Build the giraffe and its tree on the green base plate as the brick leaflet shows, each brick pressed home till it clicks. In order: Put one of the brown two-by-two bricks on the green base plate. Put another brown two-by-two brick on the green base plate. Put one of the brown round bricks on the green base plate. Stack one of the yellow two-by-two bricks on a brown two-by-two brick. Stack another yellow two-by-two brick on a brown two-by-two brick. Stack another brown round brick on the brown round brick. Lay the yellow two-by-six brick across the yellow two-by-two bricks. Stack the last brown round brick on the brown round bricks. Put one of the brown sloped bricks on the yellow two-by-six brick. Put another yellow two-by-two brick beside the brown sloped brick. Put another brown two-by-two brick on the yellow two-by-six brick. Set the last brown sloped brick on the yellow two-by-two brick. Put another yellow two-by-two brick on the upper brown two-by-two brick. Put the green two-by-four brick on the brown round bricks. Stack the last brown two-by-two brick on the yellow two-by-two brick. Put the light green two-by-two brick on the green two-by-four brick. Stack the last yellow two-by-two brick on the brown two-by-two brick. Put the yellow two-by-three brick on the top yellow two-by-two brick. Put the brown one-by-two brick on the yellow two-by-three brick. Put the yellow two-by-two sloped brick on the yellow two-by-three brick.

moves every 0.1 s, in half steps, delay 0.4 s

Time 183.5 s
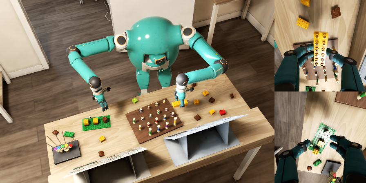C552 R421862506500600500561500421052t500465646i512534646m488534646e379802569 L547864508500600500520500402025t500521644i512478646m488478646e611820544

B500499501
B500496502
B499493503
B499490504
B499487505
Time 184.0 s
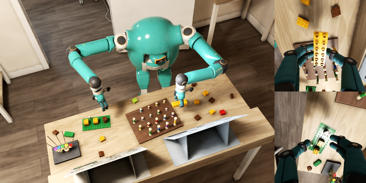C552 R421862506500600500561500421052t500465646i512534646m488534646e379802569 L547864508500600500520500402025t500521644i512478646m488478646e611820543

B499485506
B499483507
B499480508
B499477509
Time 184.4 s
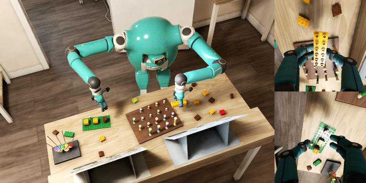C552 R420862506500600500561500421052t500465646i512534646m488534646e377802567 L545864509500600500521500402025t500521644i512478646m488478646e609820544

B498475510
B498473511
R501500502 B498471512
B498469513
